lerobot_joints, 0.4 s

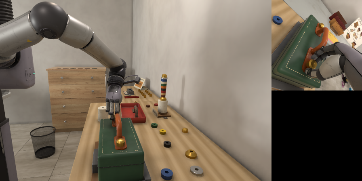R joints 114 31 48 95 96 96 -22, 481 -199 942, 0 0 -100, -26 -97 0, 24, tips 13 21 105, 20 58 105, 5 57 105, -8 34 55. Torso joints 792. Base. Camera 451 -782 1168, 17 96 -21, 99 -17 2
{"j1.pos": 114.1, "j2.pos": 31.3, "j3.pos": 48.2, "j4.pos": 94.7, "j5.pos": 96.2, "j6.pos": 95.6, "j7.pos": -21.9, "grip.pos": 30, "thumb_x.pos": 13.4, "thumb_y.pos": 20.7, "thumb_z.pos": 105.1, "index_x.pos": 19.8, "index_y.pos": 57.9, "index_z.pos": 105.4, "middle_x.pos": 4.7, "middle_y.pos": 57.4, "middle_z.pos": 105.4, "ring_x.pos": -8.2, "ring_y.pos": 33.5, "ring_z.pos": 55.2, "t1.pos": 792.4, "forward.pos": 0.0, "left.pos": 0.0, "turn_left.pos": 0.0}

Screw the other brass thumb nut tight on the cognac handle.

{"j1.pos": 114.4, "j2.pos": 31.5, "j3.pos": 48.1, "j4.pos": 95.4, "j5.pos": 95.5, "j6.pos": 95.3, "j7.pos": -22.7, "grip.pos": 28, "thumb_x.pos": 12.5, "thumb_y.pos": 22.2, "thumb_z.pos": 104.1, "index_x.pos": 19.8, "index_y.pos": 56.0, "index_z.pos": 105.4, "middle_x.pos": 5.6, "middle_y.pos": 54.9, "middle_z.pos": 105.4, "ring_x.pos": -8.2, "ring_y.pos": 33.5, "ring_z.pos": 54.7, "t1.pos": 792.4, "forward.pos": 0.0, "left.pos": -0.1, "turn_left.pos": 0.0}
